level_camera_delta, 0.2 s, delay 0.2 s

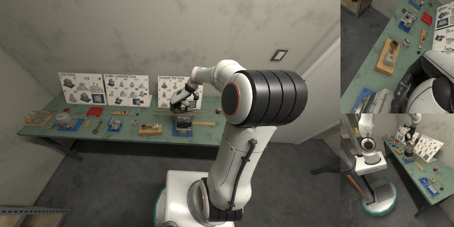R 72 601 518, 21 98 -5, -96 21 17, 0, tips 24 52 155, 26 77 157, 9 63 106, -14 57 94, -30 55 84. Base. Head 3 49. Camera 1632, 0 76 65, 100 0 0

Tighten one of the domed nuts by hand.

R502502499508565513500t502512495i502490495m500499492r500500493l501502494 B500500500 E501500
